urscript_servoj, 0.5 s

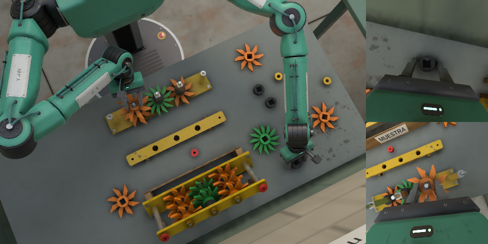R joints 109 24 -109 142 67 -88 -50, 399 -88 145, 49 -8 -87, -17 -99 -1, 40. L joints 85 37 -103 58 78 -47 -148, 842 377 21, 50 4 -86, 4 -100 -2, 57. Torso joints 628. Base. Camera 712 -60 1367, -14 8 -99, 43 90 1
servoj([1.8972, 0.4214, -1.9030, 2.4830, 1.1762, -1.5329, -0.8747]) # right
rq_move(162) # right
servoj([1.4777, 0.6496, -1.8037, 1.0199, 1.3615, -0.8252, -2.5843]) # left
rq_move(122) # left
set_torso([0.628])
set_base([0.000, 0.000, 0.0000])

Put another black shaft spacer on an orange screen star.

servoj([1.8497, 0.4067, -1.9513, 2.4762, 1.1017, -1.5316, -0.8491]) # right
rq_move(185) # right
servoj([1.4787, 0.6462, -1.8074, 1.0199, 1.3476, -0.8312, -2.5472]) # left
rq_move(215) # left
